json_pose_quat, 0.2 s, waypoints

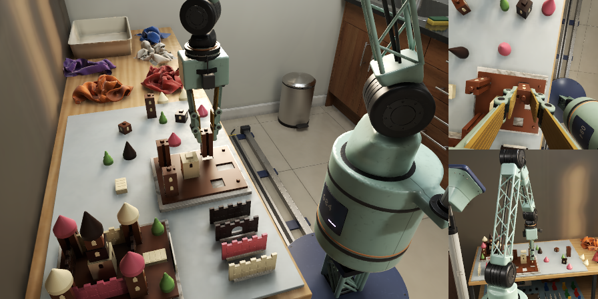R 465 -217 898, 0 0 -100, -100 0 0, 32. Base. Camera 645 598 1454, -22 -77 -60, -96 28 0
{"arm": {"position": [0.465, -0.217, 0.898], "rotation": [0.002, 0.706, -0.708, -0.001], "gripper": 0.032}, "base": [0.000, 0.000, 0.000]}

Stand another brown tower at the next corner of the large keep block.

{"arm": {"position": [0.466, -0.218, 0.895], "rotation": [0.002, 0.708, -0.706, -0.001], "gripper": 0.029}}
